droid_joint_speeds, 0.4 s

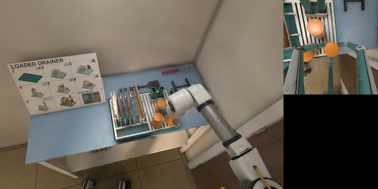R joints 128 82 -121 112 -99 80 -40, 495 -417 88, 27 -11 -96, -34 -94 1, 49, tips 0 -30 199, 27 16 199, -27 16 199. Torso joints 305. Base. Camera 100 -231 899, 54 -2 -84, 4 -100 5

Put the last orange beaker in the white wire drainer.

[0.00, 0.00, 0.00, 0.00, 0.00, 0.00, 0.00, 0.68, 0.000, -0.015, 0.001, 0.009, 0.005, -0.001, -0.008, 0.005, -0.003, 0.000, 0.000, 0.000, 0.000]
